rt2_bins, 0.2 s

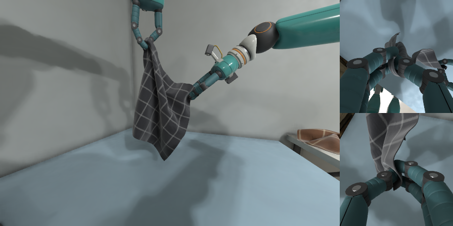R 562 -115 209, 23 74 -63, 97 -22 10, 0, tips 0 -2 144, 12 2 147, -12 2 146. L 574 30 359, 27 8 -96, 20 -98 -2, 0, tips 0 -1 144, 12 -5 148, -12 -5 147. Base. Head -5 8. Camera 194 -8 198, 99 -9 -14, -9 -100 0

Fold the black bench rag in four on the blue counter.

0 129 121 133 111 125 134 255 128 128 128 128 128 128 128 128 128 128 129 123 119 128 153 255 128 128 128 128 128 128 128 128 128 128 128 128 128 128
